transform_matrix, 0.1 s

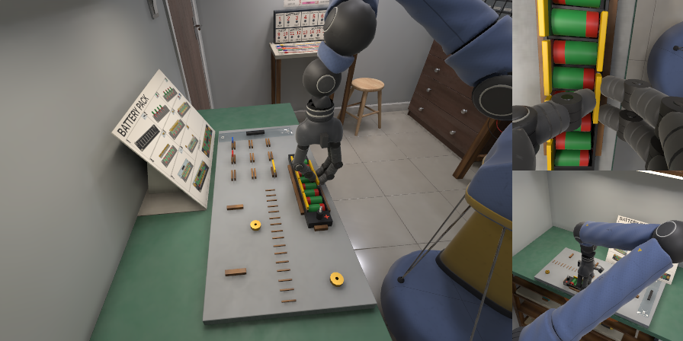R 532 -431 889, -5 4 -100, -88 48 7, 1, tips 0 -12 176, 15 11 178, -15 10 179. Base. Camera 930 -92 1332, -40 -66 -64, -83 55 -5
matrix: -0.478 -0.876 -0.055 0.532 -0.878 0.477 0.039 -0.431 -0.009 0.067 -0.998 0.889; gripper: 0.001; thumb: 0.000 -0.012 0.176; index: 0.015 0.011 0.178; middle: -0.015 0.010 0.179
base: 0.000 0.000 0.000

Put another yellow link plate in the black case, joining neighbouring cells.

matrix: -0.478 -0.877 -0.055 0.532 -0.878 0.477 0.040 -0.431 -0.009 0.067 -0.998 0.889; gripper: 0.005; thumb: 0.000 -0.015 0.176; index: 0.015 0.014 0.178; middle: -0.015 0.013 0.179
